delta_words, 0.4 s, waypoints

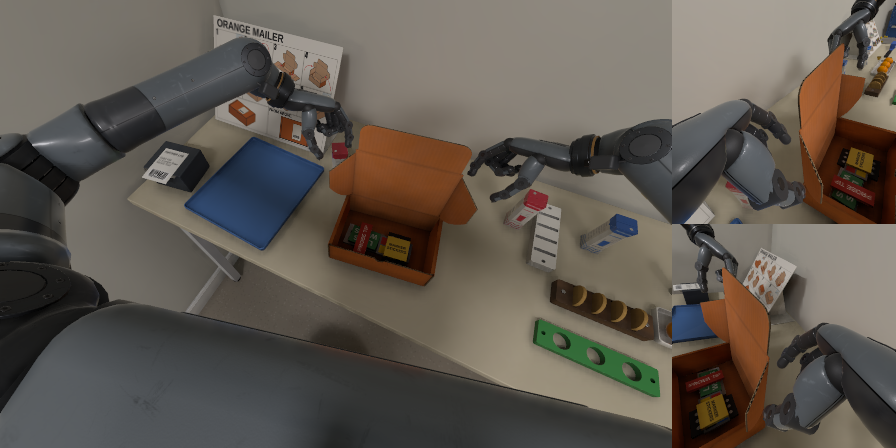R 300 438 346, -47 87 -14, -37 -5 93, 31, tips 17 14 123, 26 79 125, 6 44 75, -13 40 67. L -7 438 445, 29 87 -40, -85 5 -52, 32, tips 17 -13 123, 26 -79 125, 6 -43 75, -13 -40 67. Base. Camera 671, 0 87 50, 100 0 0

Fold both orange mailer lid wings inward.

R left 11 down 28 away 14 ccw 7 close 1t500500500i500500500m500500500r500500500 L right 17 down 29 away 5 cw 8 open 1t500500500i500500500m500500500r500500499 B500500500
